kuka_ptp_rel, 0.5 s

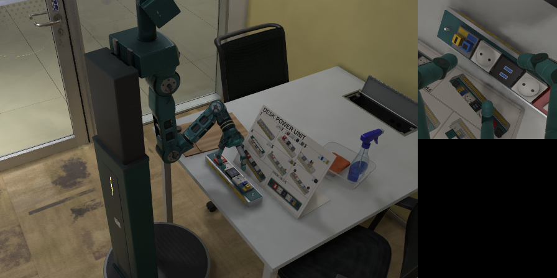R joints 10 -3 131 -65 -105 -124, 305 -188 114, -2 -36 -93, 12 93 -36, 88, tips 0 -52 152, 45 26 153, -46 26 153. Torso joints 641. Base. Camera -669 -1160 1323, 51 60 -62, 78 -63 2

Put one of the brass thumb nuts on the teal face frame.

PTP_REL {A1 -23.50, A2 -6.63, A3 9.76, A4 -1.26, A5 2.98, A6 -7.00}
GRIP(65.8)
SET_thumb({thumb_x 0.0, thumb_y 10.3, thumb_z -5.9})
SET_index({index_x -7.2, index_y -3.8, index_z -3.0})
SET_middle({middle_x 8.9, middle_y -4.8, middle_z -4.0})
